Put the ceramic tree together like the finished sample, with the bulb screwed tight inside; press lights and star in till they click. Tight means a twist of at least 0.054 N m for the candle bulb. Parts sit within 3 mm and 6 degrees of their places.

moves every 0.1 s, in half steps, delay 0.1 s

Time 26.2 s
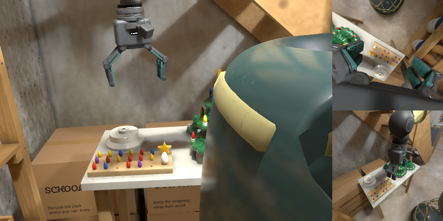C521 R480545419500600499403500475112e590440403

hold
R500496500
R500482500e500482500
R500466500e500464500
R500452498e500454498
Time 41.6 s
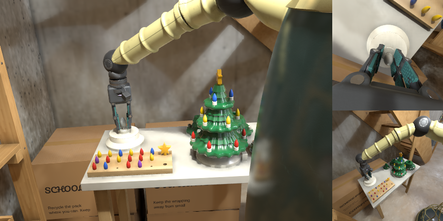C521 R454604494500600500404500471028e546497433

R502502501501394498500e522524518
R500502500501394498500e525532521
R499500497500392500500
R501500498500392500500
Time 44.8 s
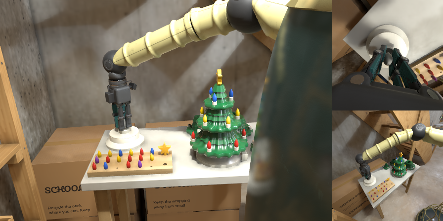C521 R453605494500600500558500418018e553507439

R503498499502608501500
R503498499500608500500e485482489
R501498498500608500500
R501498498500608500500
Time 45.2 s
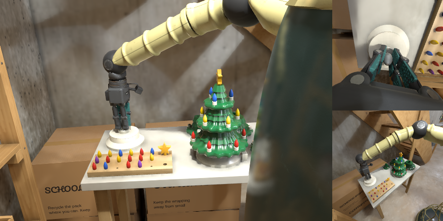C521 R453605494500600500471500404018e550503437

R501498498500608500500e485482487
R501498498500606500500
R503498499502608501500
R501498498502606501500
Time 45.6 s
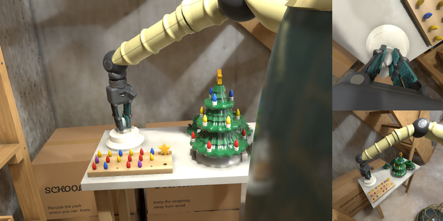C521 R454605494500600499410499456018e547499434

R500498500500608500500e477482480
R500498500500610500500
R500498500500612500500
R500498500500612500500e476484477
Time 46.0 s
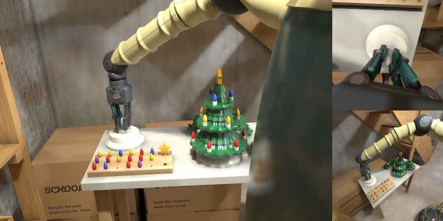C521 R454605494500600500407500536018e541494429

R500496500502612501500
R500496500502612501500
R500496500500594500510e475490479
R500496500500552500500
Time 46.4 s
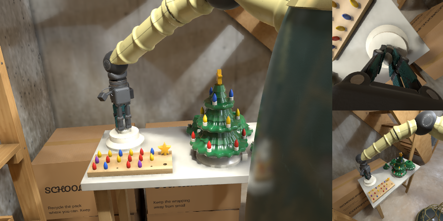C521 R454605494500600500465500594018e535491424

R502498501502516501500
hold
R501500498501482498500
R499500497501438498500
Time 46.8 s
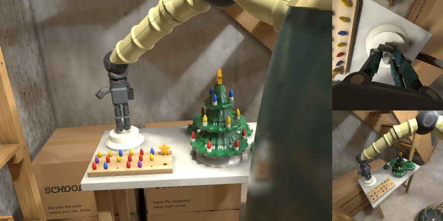C521 R454605494499600500488500599028e534490423

R500500500500402500500e527512526
R500500500498388499500
R500500500500388500500
R499500497501388498500e528518524
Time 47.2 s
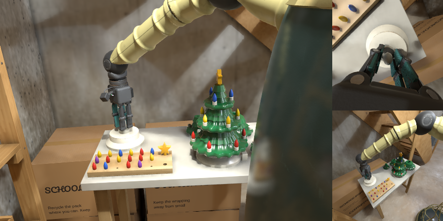C521 R454605494500600500432500573028e538492427

R500500500501388498500
R501500503498390499500
R500500500498392499500e525522521
R499500497500392500500
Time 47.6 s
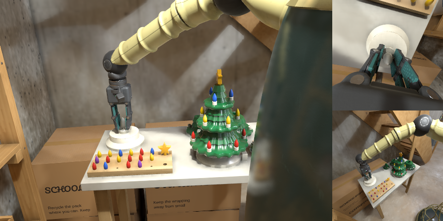C521 R454605494500600500400500498028e544496431

R501500498500392500500
R500500500501392498500e520522517
R498502499501394498500
R500502500500394500500e525526519
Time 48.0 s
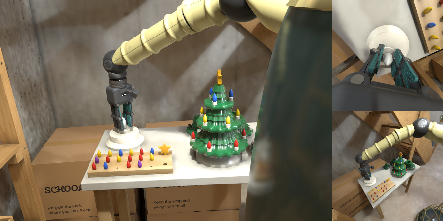C521 R454605494500600500434500425028e548500435

R501500498498394499500
R503500499498394499500e520526515
R498498499500392500500
R498502499501392498500e514522509
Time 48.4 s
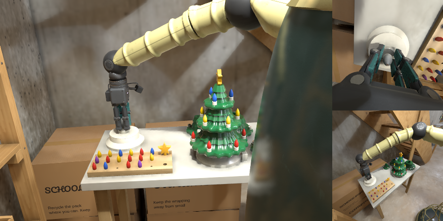C521 R454605494500600499508499400028e553506439

R500500500501396498500
R500500500500398500500
R501500498500398500500e514516509
R501500498500396500500
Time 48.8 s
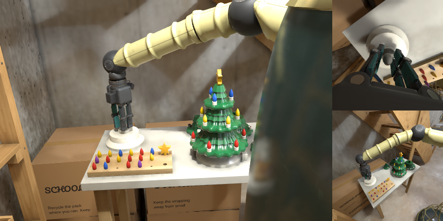C521 R454605494500600500577500436028e555510440

R500500500500396500500e512518508
R500500500500398500500
R500500500501408498500
R498498499501446498500e503514503
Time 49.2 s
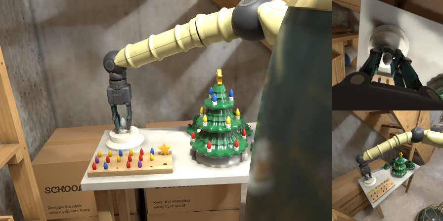C521 R454605494500600500600500509028e558513442

R498500499500482500500
R500500500
hold
hold
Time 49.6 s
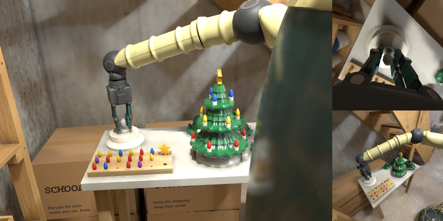C521 R454605494500600500595500533028e559515443

R500500500500500500488
hold
hold
hold
